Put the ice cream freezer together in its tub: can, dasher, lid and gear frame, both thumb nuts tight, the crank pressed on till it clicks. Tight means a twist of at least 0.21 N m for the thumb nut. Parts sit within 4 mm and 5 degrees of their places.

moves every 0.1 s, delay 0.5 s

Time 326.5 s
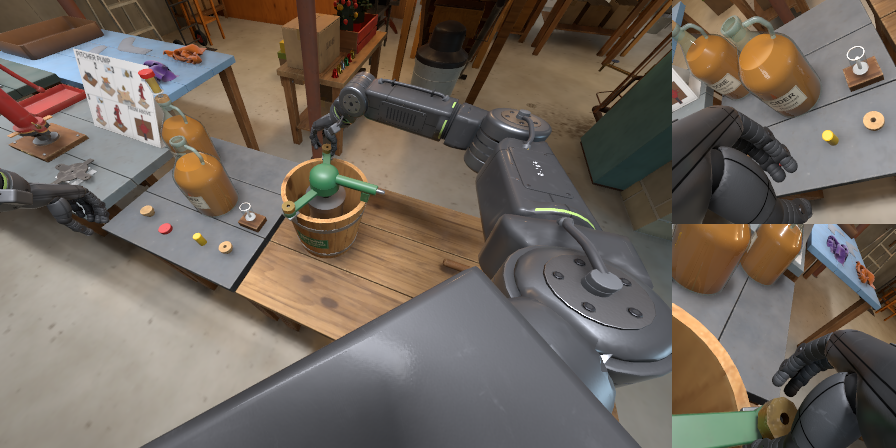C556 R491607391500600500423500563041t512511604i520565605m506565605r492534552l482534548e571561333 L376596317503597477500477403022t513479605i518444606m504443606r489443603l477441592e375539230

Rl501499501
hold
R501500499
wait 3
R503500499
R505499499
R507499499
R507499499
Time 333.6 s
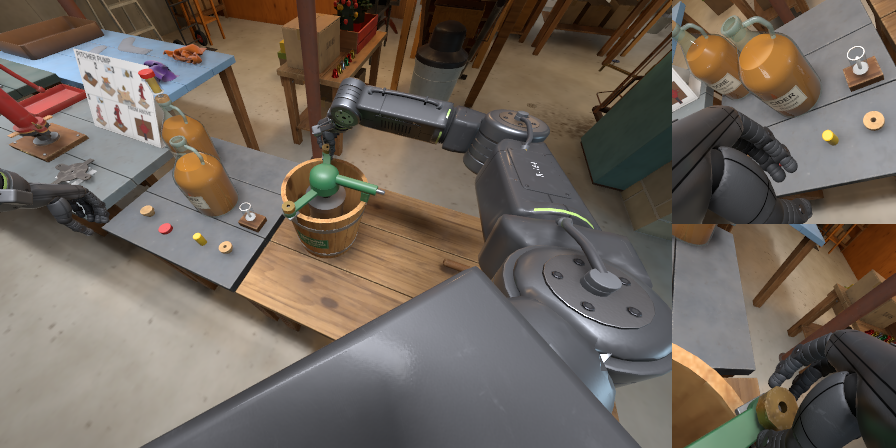C556 R493607391500600500456500590037t511514604i522564605m503563605r491535548l482535544e571562333 L376596317503597477500477403022t513479605i518444606m504443606r489443603l477441592e375539230

Rr500500502l500500501
hold
Rr500500502l501500501
hold
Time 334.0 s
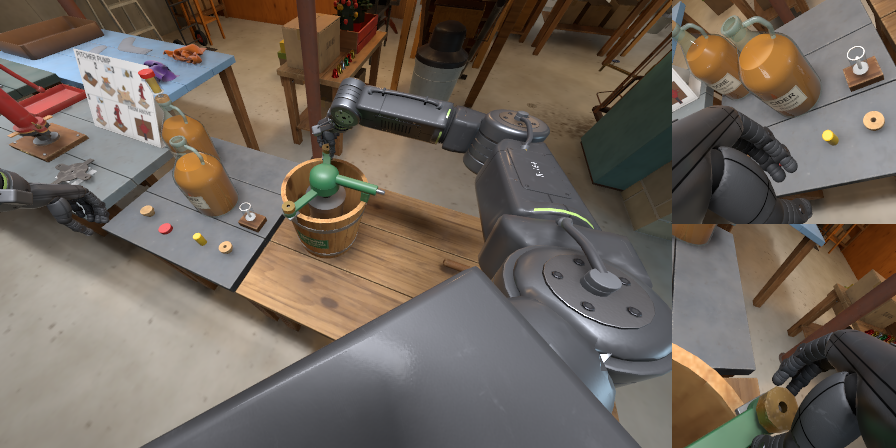C556 R493607391500600500456500590040t512513604i520566605m505565605r491534553l481534548e571562333 L376596317503597477500477403022t513479605i518444606m504443606r489443603l477441592e375539230

R501494499l501499501
R501487499
R501477499
R500469498
R500462499
R500458499
R501462499
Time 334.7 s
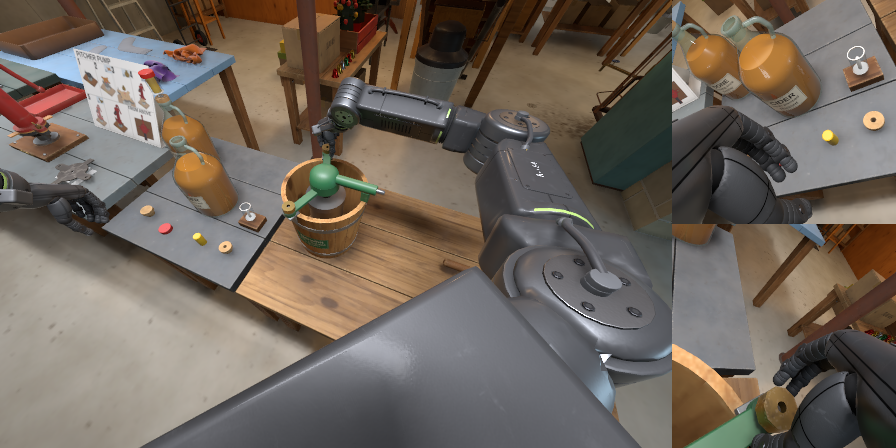C556 R493605391500600500456500590040t512513604i520566605m505565605r491533555l482533550e571561333 L376596317503597477500477403022t513479605i518444606m504443606r489443603l477441592e375539230

R501470499
R501480499
hold
hold
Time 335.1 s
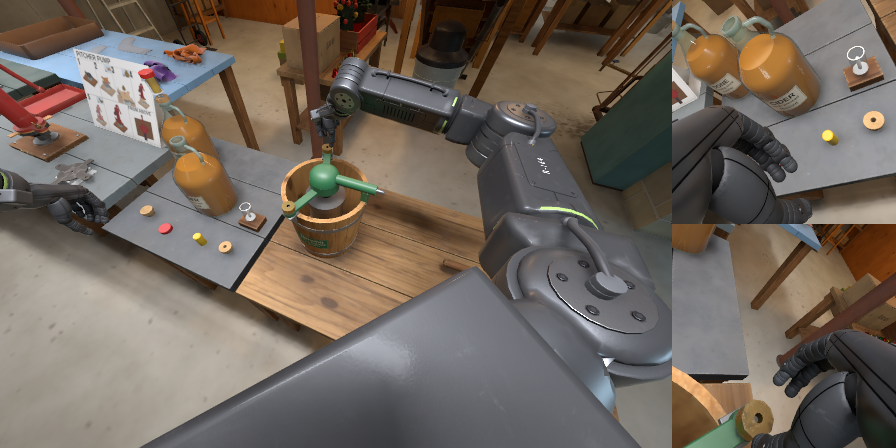C556 R493595391500600500456500590040t512513604i520566605m505565605r491533555l482533550e571558334 L376596317503597477500477403022t513479605i518444606m504443606r489443603l477441592e375539230

hold
hold
hold
B500502497
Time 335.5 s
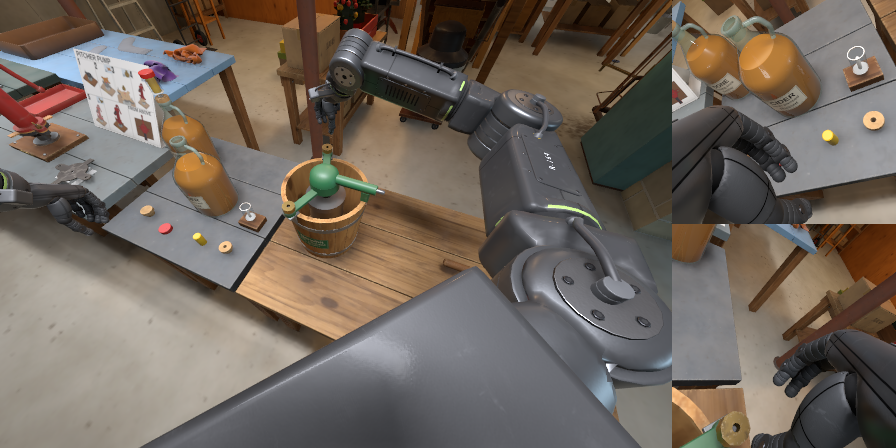C556 R493587391500600500456500590040t512513604i520566605m505565605r491533555l482533550e570555334 L376596317503597477500477403022t513479605i518444606m504443606r489443603l477441592e375539230

B499505488
B497510477
B496516466
B495521456
B494525447
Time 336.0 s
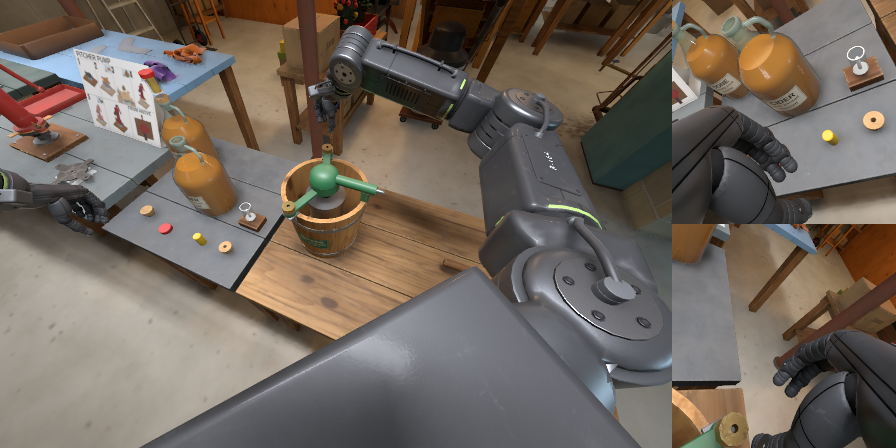C556 R493587391500600500456500590040t512513604i520566605m505565605r491533555l482533550e570555334 L376596317503597477500477403022t513479605i518444606m504443606r489443603l477441592e375539230

B493528439
B493531432
B493534426
B492536422
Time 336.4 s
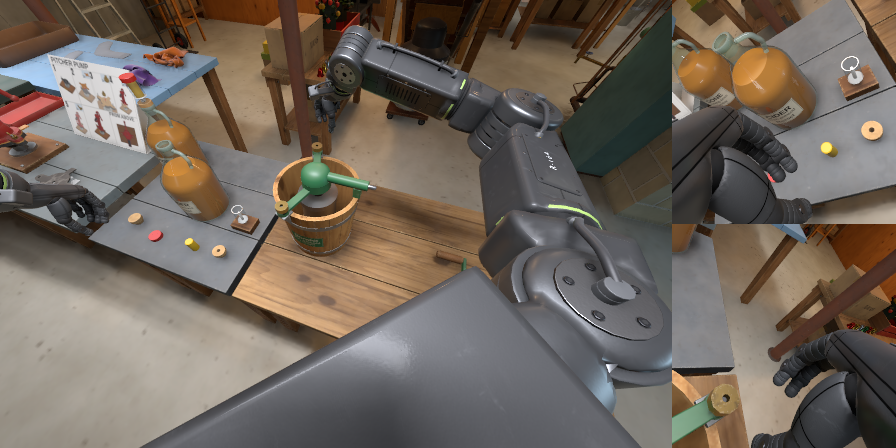C556 R493587390500600500456500590040t512513604i520566605m505565605r491533555l482533550e570555334 L376595317502597477500477403022t513479605i518444606m504443606r489443603l477441592e375539229

B492537420
B492538419
B492538419
B492537421
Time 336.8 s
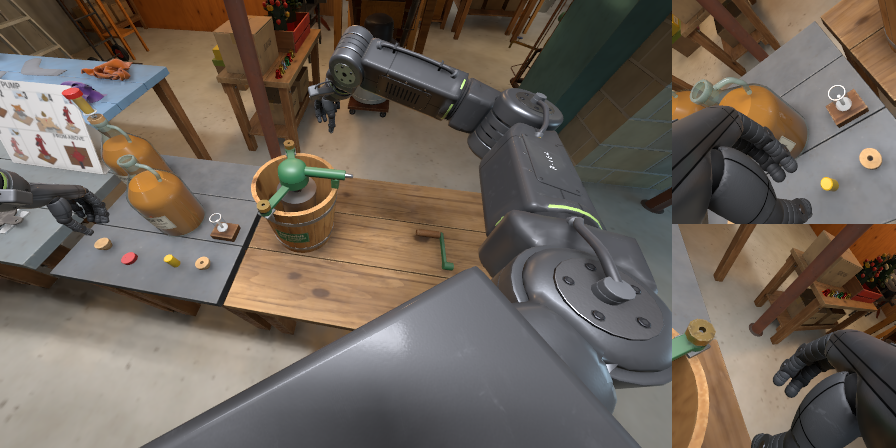C556 R493587391500600500456500590040t512513604i520566605m505565605r491533555l482533550e570555334 L376595317503597477500477403022t513479605i518444606m504443606r489443603l477441592e375539230

B493535425
B493532430
B494529437
B494525445
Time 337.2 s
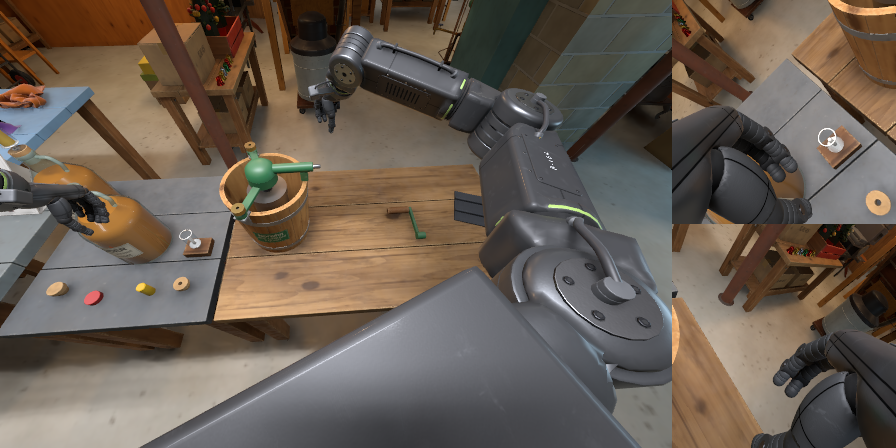C556 R493587391500600500456500590040t512513604i520566605m505565605r491533555l482533550e570555334 L376596317503597477500477403022t513479605i518444606m504443606r489443603l477441592e375539230

B495521453
B496517463
B497513474
B498507485
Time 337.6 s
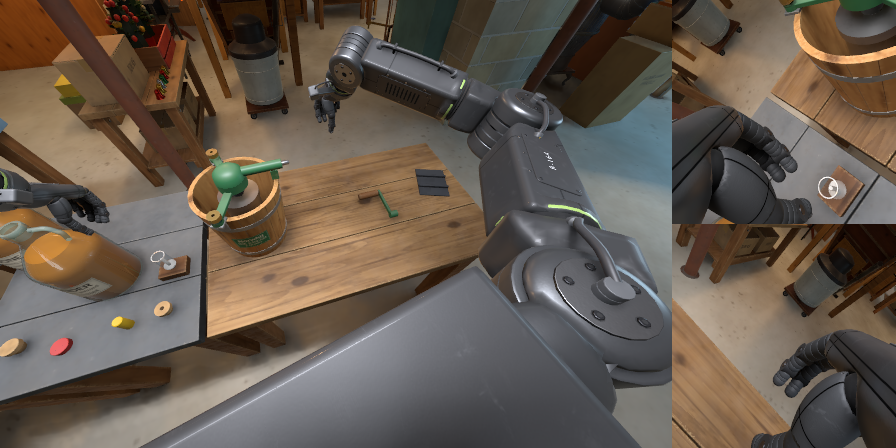C556 R493587391500600500456500590040t512513604i520566605m505565605r491533555l482533550e570555334 L376596317503597477500477403022t513479605i518444606m504443606r489443603l477441592e375539230

hold
hold
hold
hold
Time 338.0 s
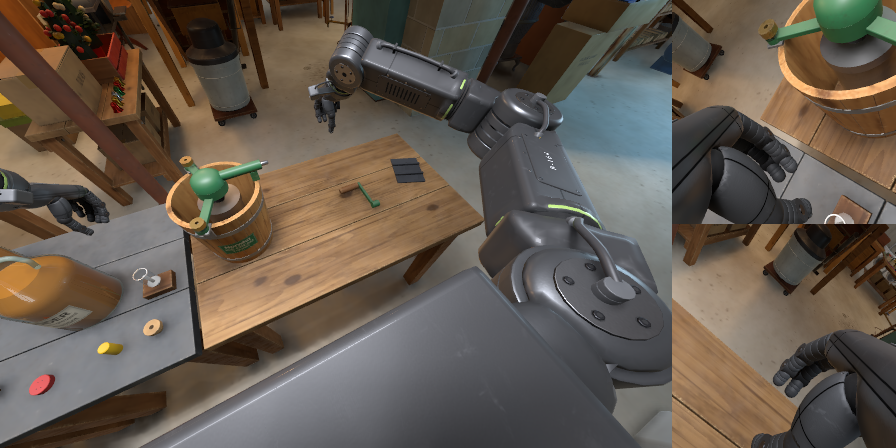C556 R493587391500600500456500590040t512513604i520566605m505565605r491533555l482533550e570555334 L376596317503597477500477403022t513479605i518444606m504443606r489443603l477441592e375539230

hold
R508503499501503501500t500502500i500498500m500499500
R518507501501507502500t500505500i500495500m500495500
R532514502501513504500
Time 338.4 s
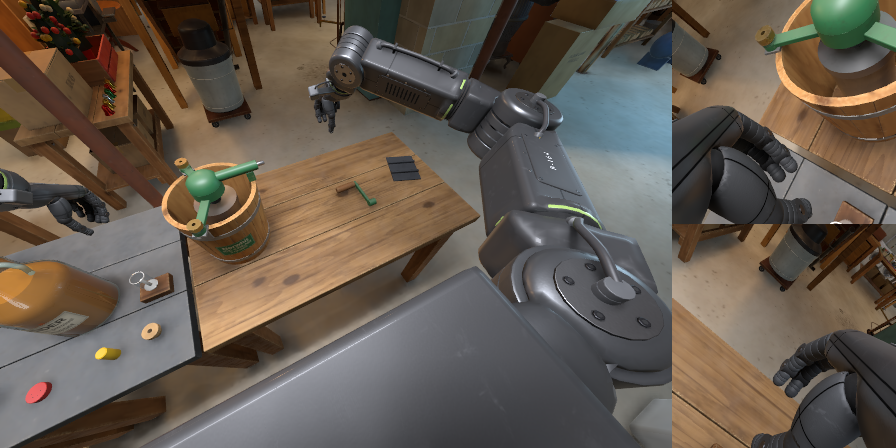C556 R493587391500600500456500590040t512513604i520566605m505565605r491533555l482533550e570555334 L376596317503597477500477403022t513479605i518444606m504443606r489443603l477441592e375539230

R542520503502518506500t500501500i499500500m501500500
R546525504502521507500t501510499i499496500m500496499r500500499l500500499
R545529503503522508500t500501500i500498500m500499500r500501500l500499500
R538532502503523508500t500506499i500496499m500496499l500500499
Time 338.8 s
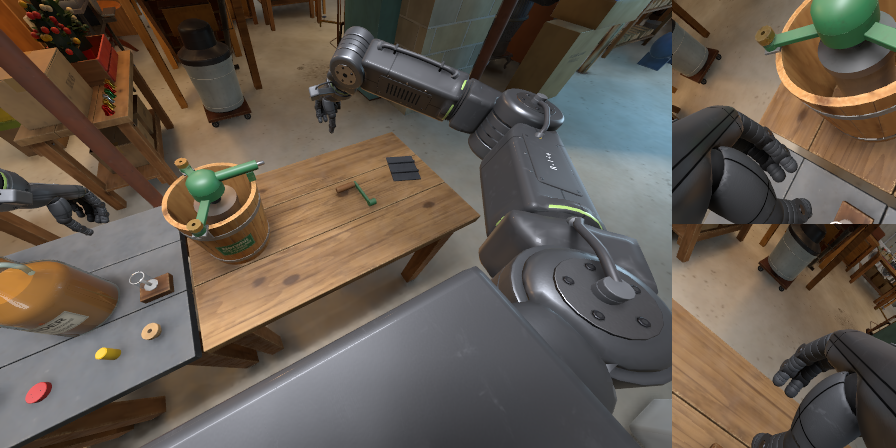C556 R495588391499600501458499591036t512515604i520564605m505563605r491533555l482533550e572555333 L376596317503597477500477403022t513479605i518444606m504443606r489443603l477441592e375539230

R531535501503524508500t500497500i501500500m500500501r500500501l500500501
R524538501502524508500
R518541500502524508500t500497501
R515542500503524508500e500515497
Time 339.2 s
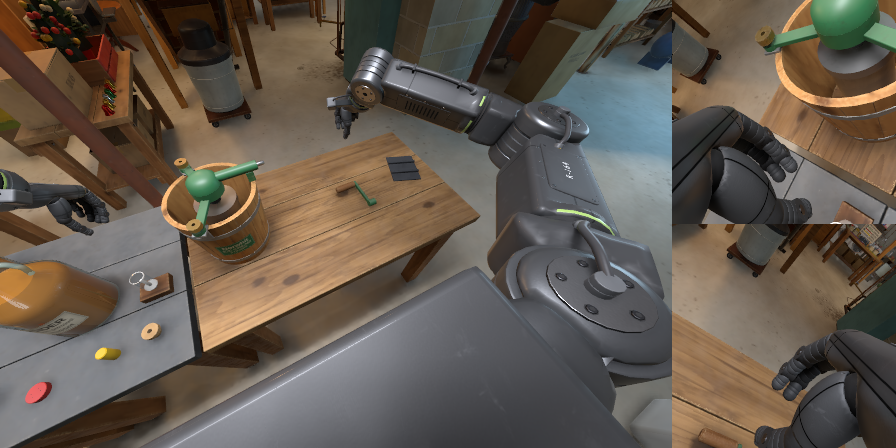C556 R508595392492600504479494598025t513522604i519560605m505559605r491534555l482533550e582558328 L376596317503597477500477403022t513479605i518444606m504443606r489443603l477441592e375539230

R513542499503524508500
R512542499503524508500
R512543499503524507500
R512543499503524508500
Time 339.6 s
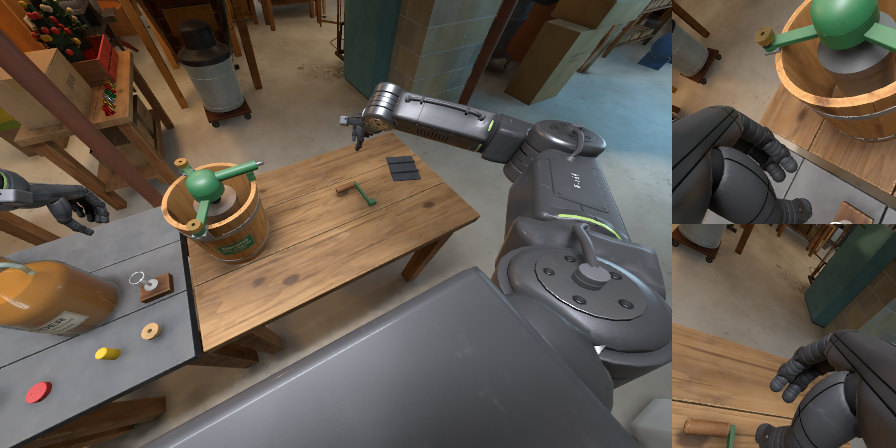C556 R516607393485598510505491599028t513519604i520559605m505559606r491534556l482533550e587563325 L376596317503597477500477403022t513479605i518444606m504443606r489443603l477441592e375539230

R512543499503524508500
R512542499503524508500
R512542499503524508500
R512542499503524507500e484522500
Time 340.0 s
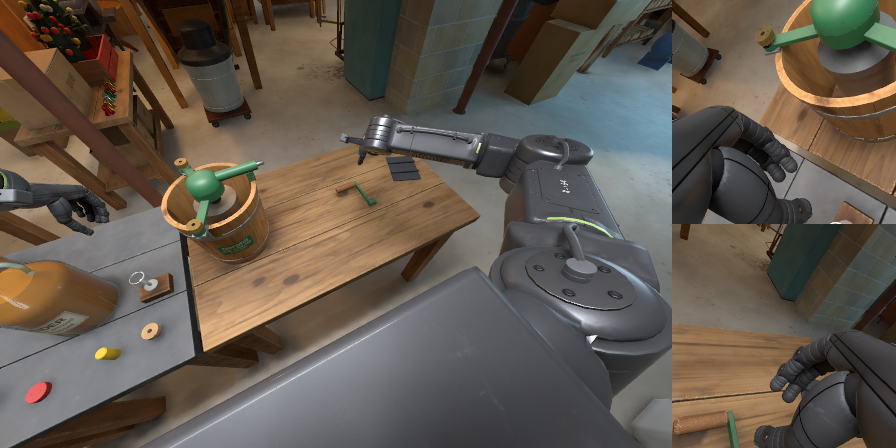C556 R520621394480596517532490594028t513519605i520560605m505559606r491534556l482533550e586568324 L376596317503597477500477403022t513479605i518444606m504443606r489443603l477441592e375539230

R512543499503524507500e483522500
R512543499503523507500e481522500
R512542499503523508500
R511540499503523508500
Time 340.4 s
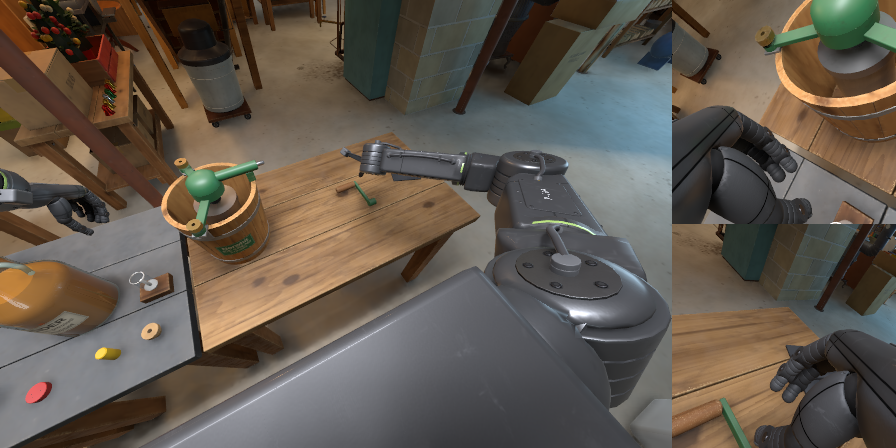C556 R524634394477594526557491582028t513519605i520560605m505559606r491534556l482533550e583576323 L376596317503597477500477403022t513479605i518444606m504443606r489443603l477441592e375539230

R511538498502522507500
R508530498502518505500
R506522499502513504500
R504513499
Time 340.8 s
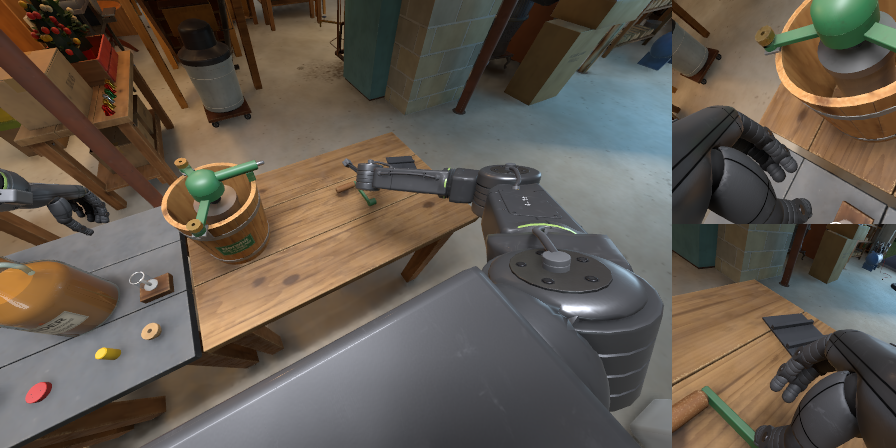C556 R527648394477591535576495564028t513519605i520560605m505559606r491534556l482533550e578583323 L376596317503597477500477403022t513479605i518444606m504443606r489443603l477441592e375539230

hold
hold
hold
hold
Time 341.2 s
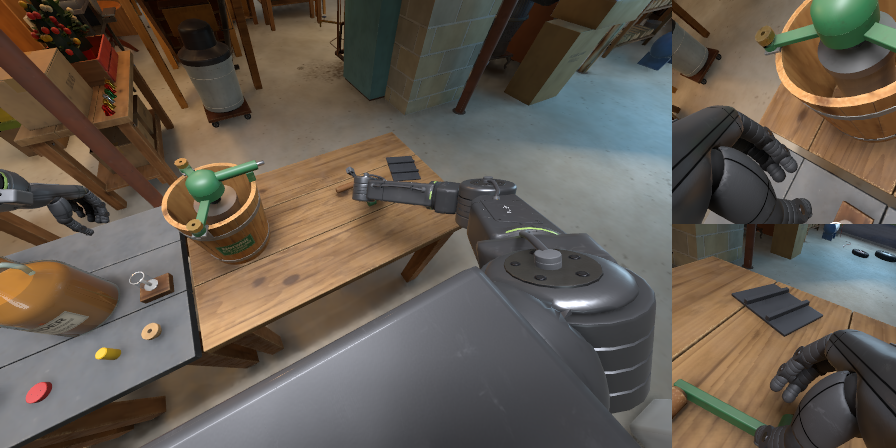C556 R530659394479589541588499547028t513519605i520560605m505559606r491534556l482533550e572589322 L376596317503597477500477403022t513479605i518444606m504443606r489443603l477441592e375539230

R499507503
R498514507499500500500
R496519509
R496519509
R496517508
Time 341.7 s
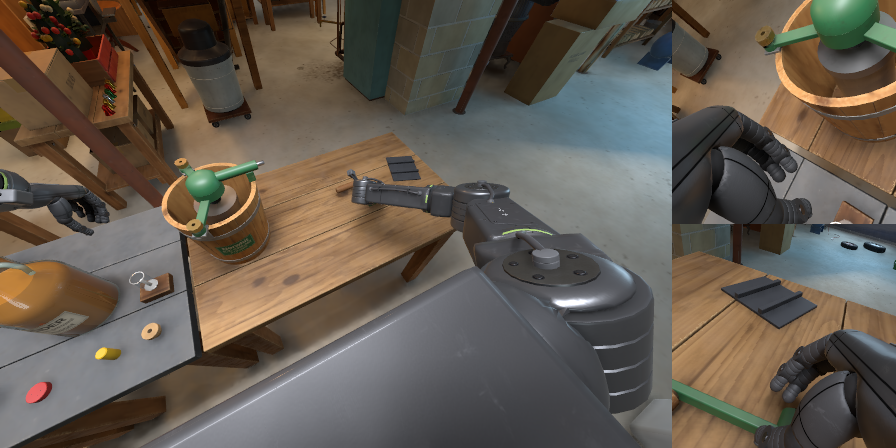C556 R531661395479588543590500544028t513519605i520560605m505559606r491534556l482533550e571590322 L376596317503597477500477403022t513479605i518444606m504443606r489443603l477441592e375539230

R497514506
R498509503
R499505501
hold
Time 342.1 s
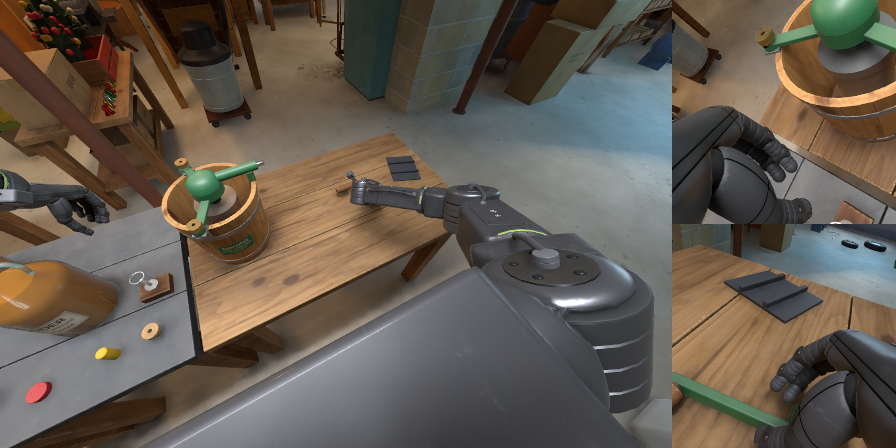C556 R530666397479588542590500544028t513519605i520560605m505559606r491534556l482533550e566593322 L376596317503597477500477403022t513479605i518444606m504443606r489443603l477441592e375539230

R500502500r500500499
hold
Rt500504500i500498500m500496500
Rt500506500i500495500m500494500
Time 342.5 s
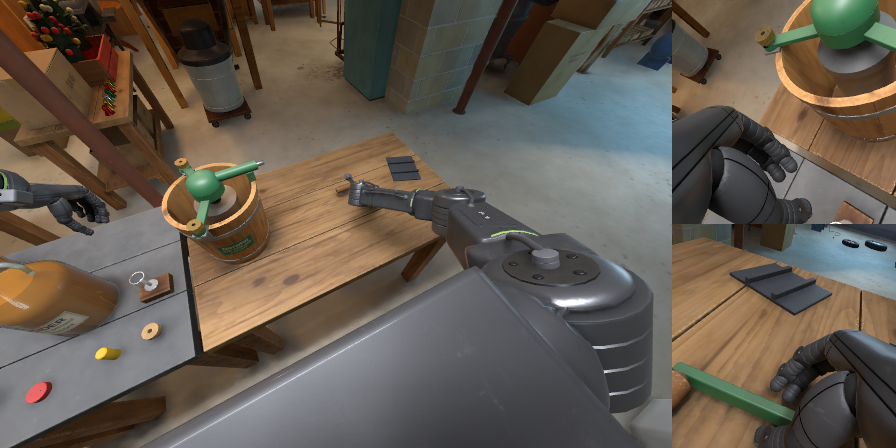C556 R529669399479588542590500544028t513519605i520560605m505559606r491534556l482533550e563595322 L376596317503597477500477403022t513479605i518444606m504443606r489443603l477441592e375539230

Rt500506500m500494500
Rt500505500i500495500m500494500
Rt500505500i500495500m500494500
Rt500505500i500495500m500494500
Rt500505500i500495500m500494499
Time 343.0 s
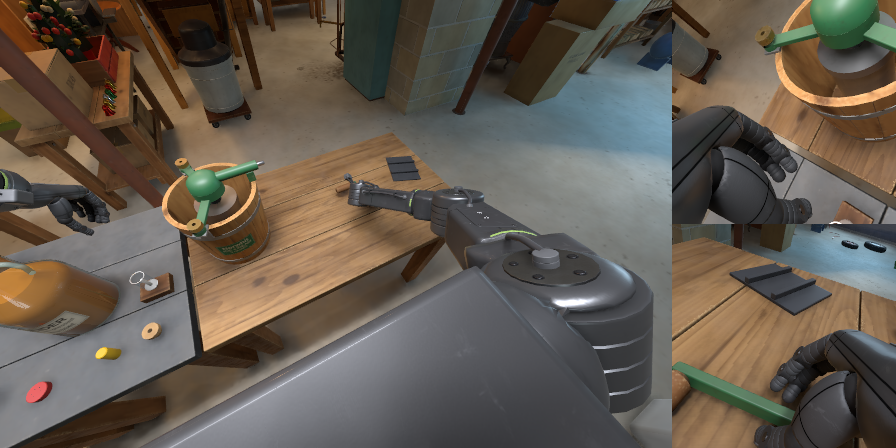C556 R529669399480589542590500544025t513521605i520558605m505557606r491534556l482533551e562595323 L376596317503597477500477403022t513479605i518444606m504443606r489443603l477441592e375539231

Rt500500499i500495500m500494499
Rt500500499i500495500m500499499
hold
Rt501518494i498494497m499492495r500500499l500500499
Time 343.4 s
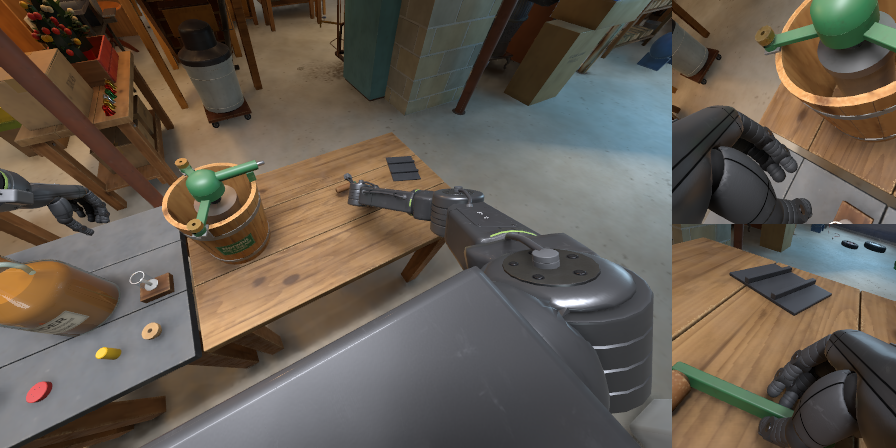C556 R529669399480589542590500544011t513527605i520552605m505550606r491534556l482533551e562595323 L376596317503597477500477403022t513479605i518444606m504443606r489443603l477441592e375539231

Rt504532486i496487494m499484492r500500498l501500498
Rt506540477i495482490m498480488
Rr500500497l501500498
Rl501500498
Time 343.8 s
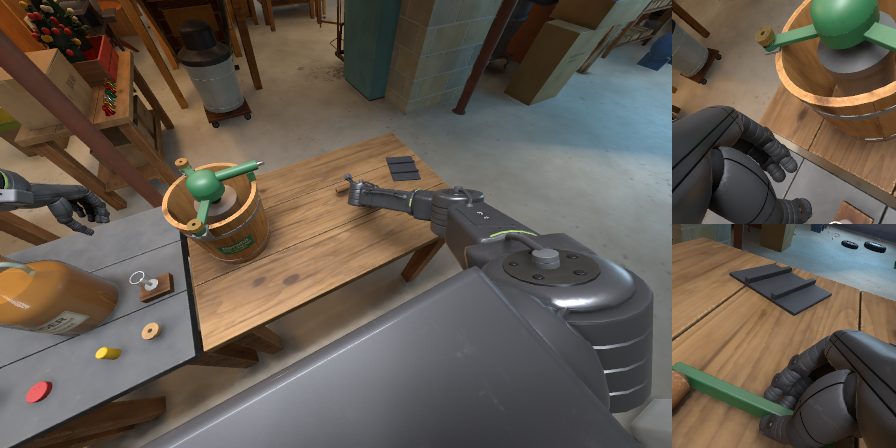C556 R529669399480589542590500544008t513527605i521547606m505548606r491534555l482533551e562595323 L376596317503597477500477403022t513479605i518444606m504443606r489443603l477441592e375539230

Ri495483491
Rr500500498l500500498
hold
hold
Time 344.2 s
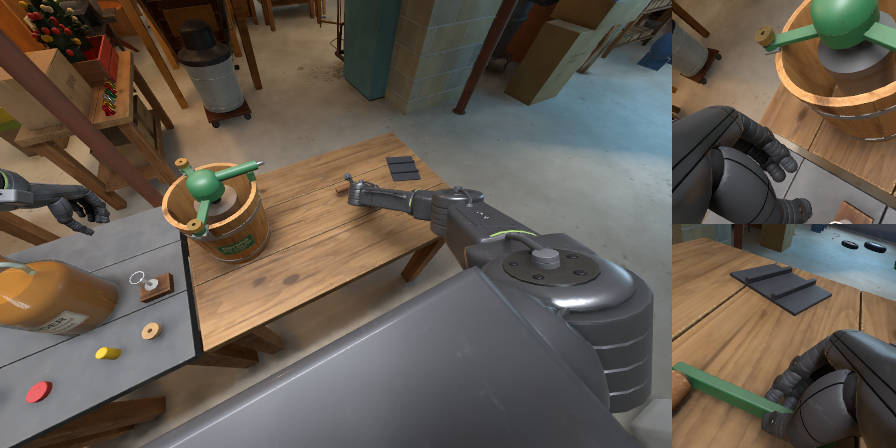C556 R529669399480589542590500544004t513530604i520546605m505546605r491534554l482533549e562595323 L376596317503597477500477403022t513479605i518444606m504443606r489443603l477441592e375539230

R500491500i496482491r500500498l500500498
R500480500e509490505
R501466500t504536480i496484492m498483490r500500498e517483506
R500457499t503529486i497488494m498487493r500501498l501501498
R501457499t503532483i495486494m498485492r500501498
R501464499t504536480i494486493m497483490r500501498l500501499
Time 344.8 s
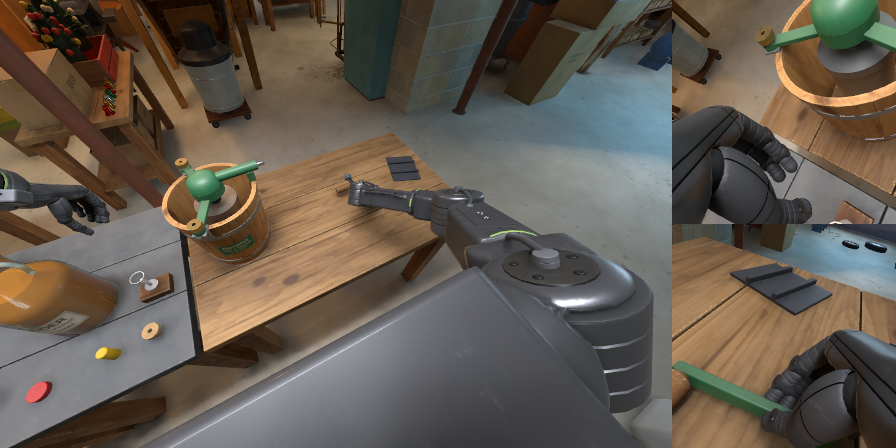C556 R529669399480589541590500544004t513530604i520546605m506546605r491534552l482533546e562595323 L376596317503597477500477403022t513479605i518444606m504443606r489443603l477441592e375539230

R501476499t505539476i495483491m495481488
Rr500501499l500501500
R500495499t506538477r500501499
hold
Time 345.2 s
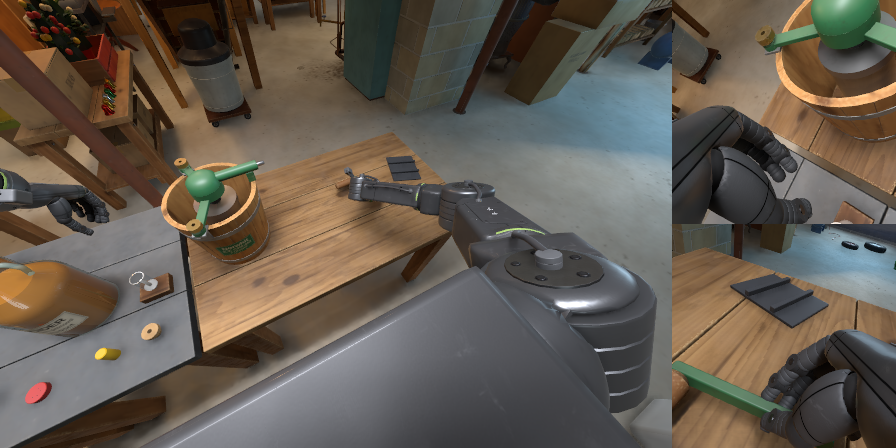C556 R529660399479589542590500544004t513529605i522545605m508546605r491534549l482533544e568589324 L376596317503597477500477403022t513479605i518444606m504443606r489443603l477441592e375538230

hold
B500500501
B504498511
B510496526
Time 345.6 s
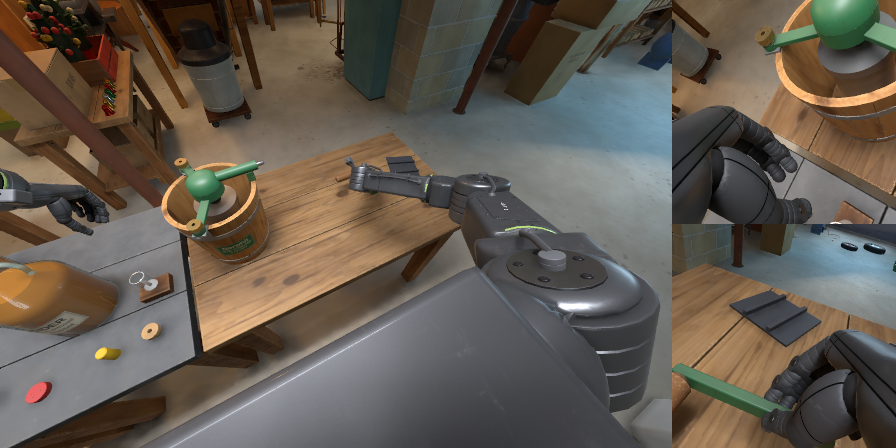C556 R529653399479589542590500544004t513530604i520546605m506546605r491535548l482534543e571587324 L376596317503597477500477403022t513479605i518444606m504443606r489443603l477441592e375539230

B515494538
B515494538
B510496525
hold
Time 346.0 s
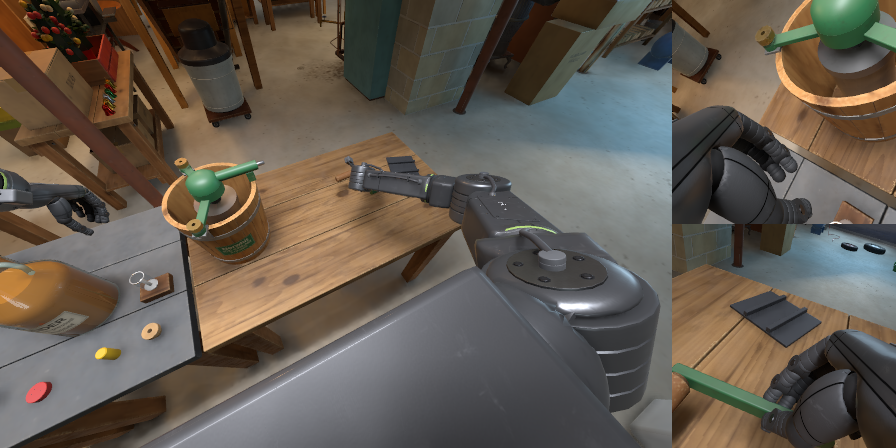C556 R529652399479588542590500544004t513530605i521546605m506546605r491536547l482535543e570587325 L376595317502597477500477403022t513479605i518444606m504443606r489443603l477441592e375539230

hold
hold
hold
hold
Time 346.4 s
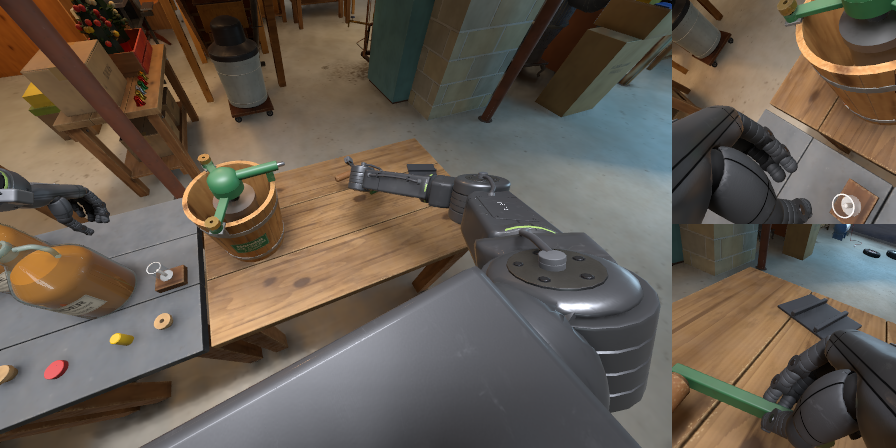C557 R529653399479589541590500544004t513530605i521546605m506546605r491536547l482535543e571587323 L377596316503597477500477403022t513479605i518444606m504443606r489443603l477441592e376538229

hold
hold
hold
R502494501501497498500 L504500501501504500500t500501500i500498500m500498500r500498500l500498500
